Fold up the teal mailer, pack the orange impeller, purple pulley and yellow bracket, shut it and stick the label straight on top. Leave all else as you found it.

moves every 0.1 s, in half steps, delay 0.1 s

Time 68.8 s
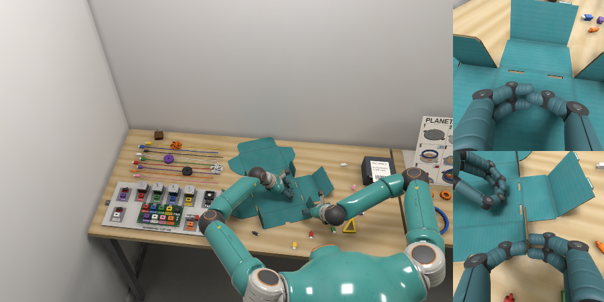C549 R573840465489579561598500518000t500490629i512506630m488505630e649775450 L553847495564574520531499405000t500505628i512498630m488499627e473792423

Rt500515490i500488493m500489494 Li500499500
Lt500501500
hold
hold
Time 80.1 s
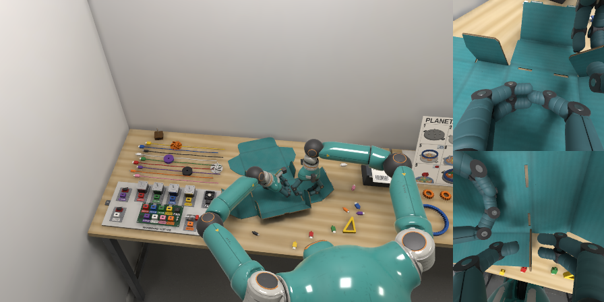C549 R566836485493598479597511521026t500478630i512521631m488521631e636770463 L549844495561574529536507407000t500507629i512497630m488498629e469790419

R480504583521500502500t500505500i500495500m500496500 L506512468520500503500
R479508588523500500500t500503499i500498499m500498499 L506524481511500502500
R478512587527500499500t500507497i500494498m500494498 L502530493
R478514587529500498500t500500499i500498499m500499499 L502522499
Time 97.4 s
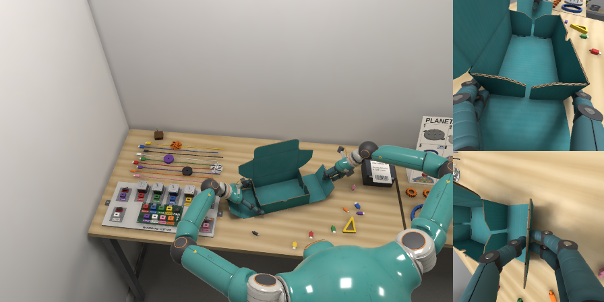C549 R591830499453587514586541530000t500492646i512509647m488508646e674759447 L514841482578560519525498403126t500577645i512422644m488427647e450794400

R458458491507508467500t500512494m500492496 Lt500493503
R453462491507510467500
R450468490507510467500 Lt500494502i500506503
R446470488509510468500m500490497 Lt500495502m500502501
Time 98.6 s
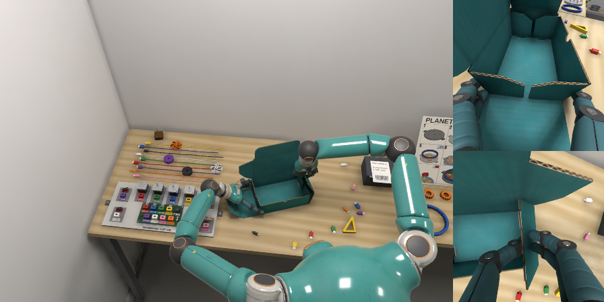C549 R568817494504596527598491519001t500491646i512508647m488510646e636745460 L514841482578560519525498403126t500577644i512420644m488425646e449794400

R550508510493492528500t500497500i500504500m500504500 Lt500493503i500510504m500504502
R547510509494492525500t500495499i500505500m500505500 Lt500491504i500512504m500506502
R546514511495494524500t500487499i500512500m500513500 Lt500490504i500510504m500507502
R546518511494494522500t500480500i500519500m500519500 Lt500492503m500505502
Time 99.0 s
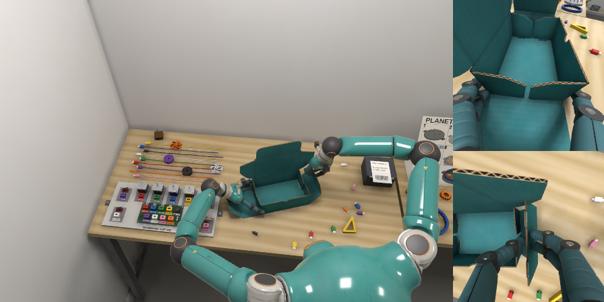C549 R578819496484596523597510524013t500485646i512514647m488516647e655749456 L514841482578560519525498403126t500576645i512423645m488427647e450794400

R544512509494494522500t500482500i500518500m500516500 Lt500494502
R532486506495496516500i500512500 Lt500495502i500506503m500503501
R521462504496498511500 Lt500496502m500502501
R521454504498498511500 Lt500496502i500504502m500501500
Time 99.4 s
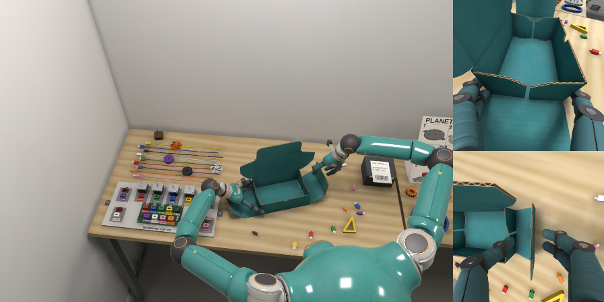C549 R585818498472594520594522527046t500468646i512530647m488531647e665752452 L514841482578560519525498403126t500576645i512422645m488428647e450794400

R527462502499500516500 Lt500497502m500499500
R537486499498504521500 Lt500497501i500503501m500498499
R546510498499508528500
R549524495499510531500 Lt500497501
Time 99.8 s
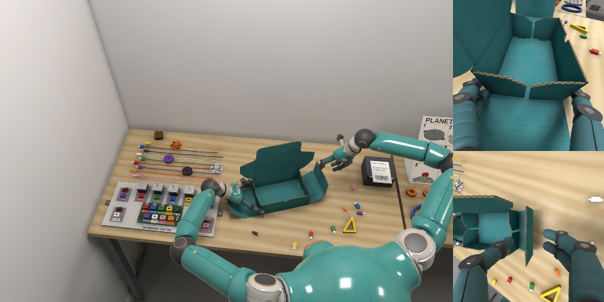C549 R593813498457588520589538524048t500467646i512531647m488532647e677752443 L514841482578560519525498403126t500577645i512421644m488426646e450795400

R549524495499510531500 Lm500499500
R546524495501510532500 Li500504502
R542522496502508529500
R526512498500504517500 Lt500494503i500507503m500503501
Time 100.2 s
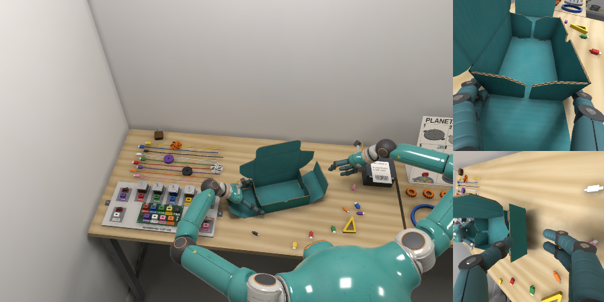C549 R602817497442578524581555519048t500467646i512531647m488532647e687754434 L514841482578560519525498403126t500578644i512420644m488424646e450795400

Li500508504
Lt500494502i500507503m500504501
Li500507503
Lt500495502i500505502m500502501
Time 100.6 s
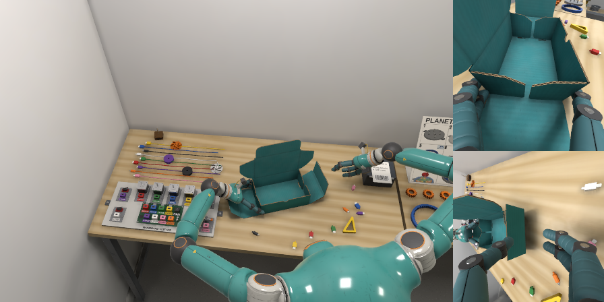C549 R604818497438575525579559518048t500467646i512531647m488532647e690755431 L514841482578560519525498403126t500577644i512421644m488426646e450794400

R496508498498500504500 Lt500496502m500500501
R488524497497500512500
R482538496496500518500e496520511 Lt500497502i500504502m500500499
R482542496496500521500 Lt500497501i500504501m500500499
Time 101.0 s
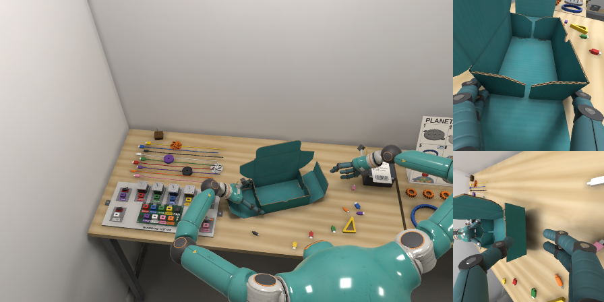C549 R601822496433570523574565517048t500467646i512531647m488532647e689758432 L514841482578560519525498403126t500578645i512420644m488425647e449795400

R482542496494502519500
R481542494496502515500
R478538494498500511500 Lt500498501i500502501
R475536494 Lt500500501i500500501
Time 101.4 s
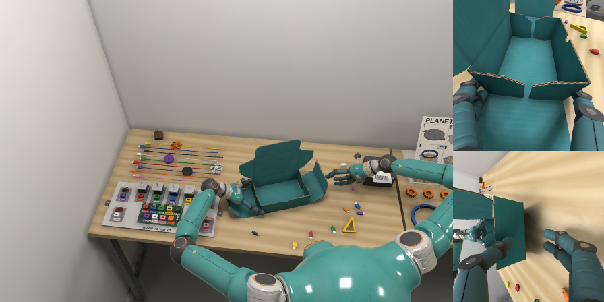C549 R598830496426563522567573514048t500467646i512531647m488532647e689763433 L514841482578560519525498403126t500578644i512420643m488425645e449795400

R474524495 Lt500501500i500499500m500499500
R468500494 Lt500501499i500499499m500498499
R464480492 Lt500502499i500499499m500496499
R462476489 Lt500502498i500499499m500496498
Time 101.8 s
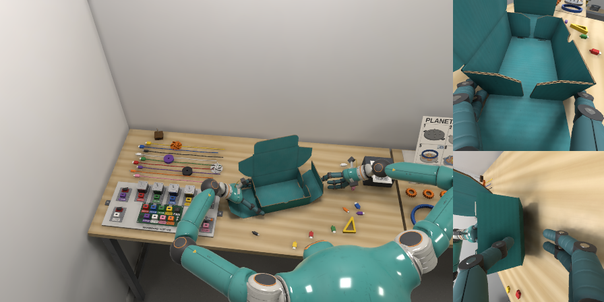C549 R591833495425562522565574514047t500467646i512531647m488532647e687767436 L514841482578560519525498403126t500582642i512415641m488423645e449795400

R460480490 Li500500499
R458484491
R458488491e474478522 Li500503501
R457492490 Lt500498501
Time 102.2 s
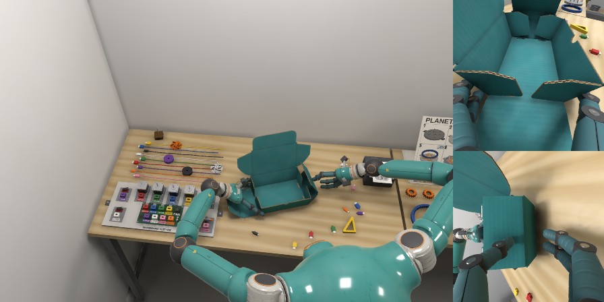C549 R581828492424562522565575514047t500467645i512531647m488532647e681762441 L514841482578560519525498403126t500586640i512411638m488419643e449795400

R456496491 Lt500495502i500505502m500502501
R456504491 Lt500491504i500507503m500505502
R456508491500500497500t500502500i500498500m500499500 Lt500488506i500509505m500508504
R456510491501500494500t500505499i500496499m500496499 Lt500487506i500511506m500509504
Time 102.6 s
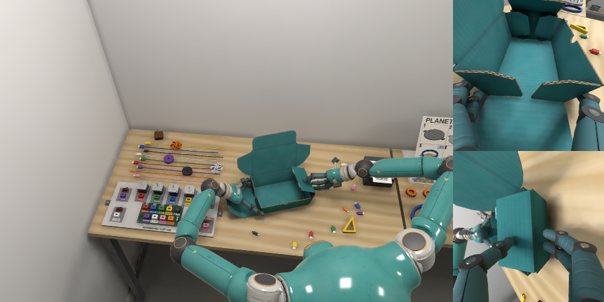C549 R571829490425562522565574514047t500468645i512531647m488532647e673757447 L514841482578560519525498403126t500582641i512413638m488421644e449795400

R464510492503502490500t500508499i500493499m500494499 Lt500490505
R482508496505502484500t500505499i500496499m500496499e430424523 Li500508504
R492502499506500481500m500496500e462460509 Lm500507503
R496504501504500479500 Lt500495502i500505502m500505502
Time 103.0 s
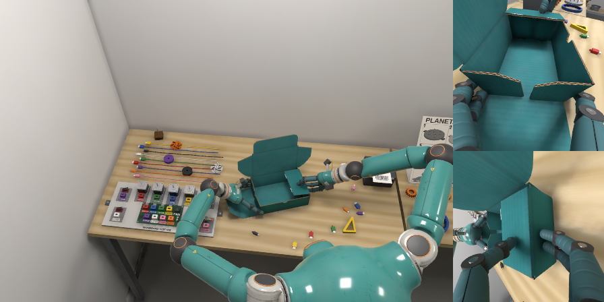C549 R566829489431569523573567517039t500473645i512526646m488532646e661744451 L513841482578560519525498403126t500579643i512416641m488424645e450794400

R496510501505500474500t500503500i500498500m500492499 Lt500497501i500503501m500503501
R494504502507500470500m500494500 Lt500495502i500505502m500505502
R493508500507502467500t500503500 Lt500493503i500506503m500507502
R496510501509502468500t500503500i500498500m500495500
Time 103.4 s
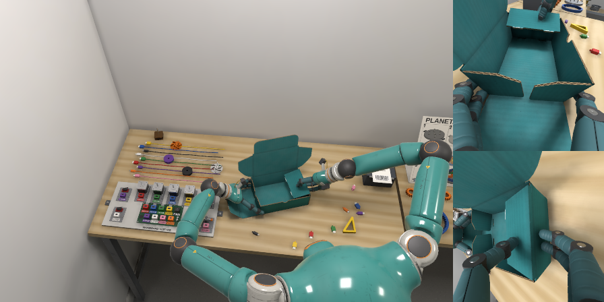C549 R566831489445579526584552519034t500475644i512525646m488528646e656743453 L514841482578560519525498403126t500579643i512417640m488424645e450794400

R497512500508500471500i500497500m500495500 Lt500492504i500507504m500508503
R498512501508500477500t500502500 Lt500492503
R498508501505502486500t500502500i500497500m500496500
Rt500503500m500496500 Lt500492503i500507503m500508503
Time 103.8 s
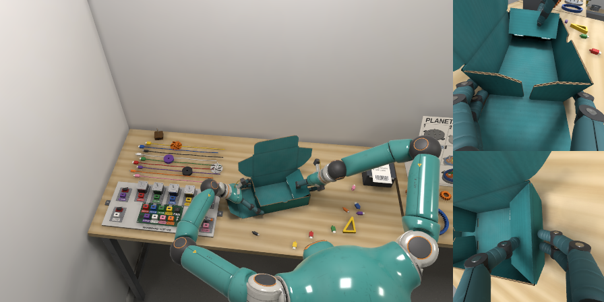C549 R565833488461587531592534521029t500478644i512522646m488524646e648740455 L513841482578560519525498403126t500578643i512417641m488425646e450794400

Ri500498500m500496499
Ri500497500m500495499
Lm500509503
R500506500501500494500
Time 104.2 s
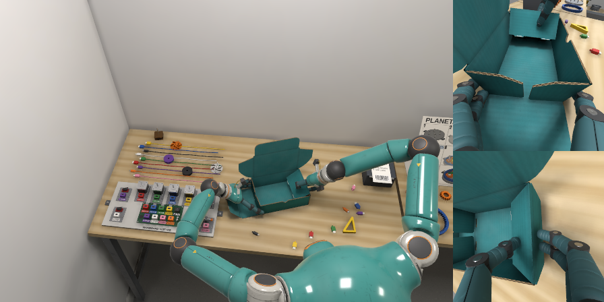C549 R565833489462587532592533520027t500479644i512521646m488524646e647740455 L513841482578560519525498403126t500577644i512419642m488425646e450794400

R500510500506500488500 Lt500492504i500507504m500510504
R500514500510502483500t500502499
R500518500510502480500t500504499i500497499m500495499
R502518499510502483500t500504499i500496499 Lt500491504i500508504m500511504
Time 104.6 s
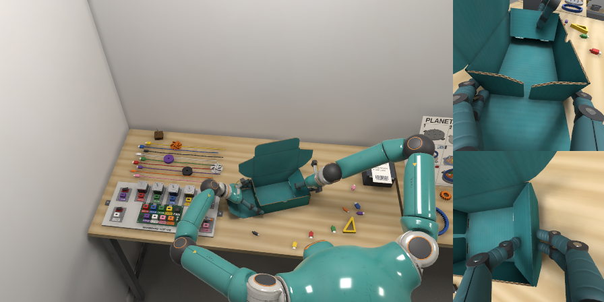C549 R565835489472589537595521521024t500480644i512520646m488522646e641739457 L513841482578560519525498403126t500577645i512419643m488426647e449794400

R504518499509502486500t500504499i500495498m500495499
R506520501509502488500t500504500i500495499m500495500
R506520501508500491500t500504499i500495499m500495499 Lt500491503i500507503m500510503
R507520500506500495500t500505499i500495499m500494499
